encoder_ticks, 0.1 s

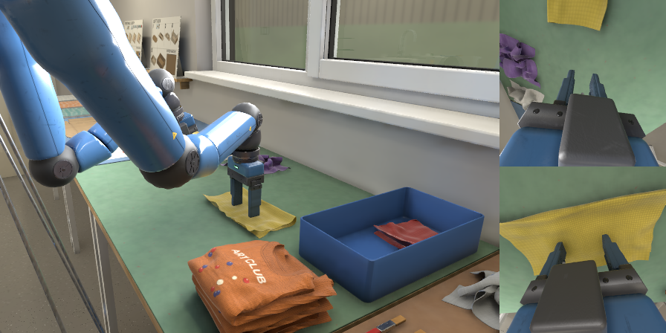R joints -35 32 66 0 -98 35, 525 94 797, 0 0 -100, 0 -100 0, 71. L joints 14 1 124 5 -107 -102, 464 297 876, 31 0 -95, -95 0 -31, 31. Torso joints 638. Base. Camera 41 -688 1209, 51 80 -32, 84 -54 0
1653,2408,2804,2051,933,2445,71,2212,2057,3454,2101,831,884,31,638,0,0,2048

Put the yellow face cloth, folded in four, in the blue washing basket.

1653,2408,2800,2051,936,2445,63,2212,2057,3454,2101,831,884,31,638,0,0,2048
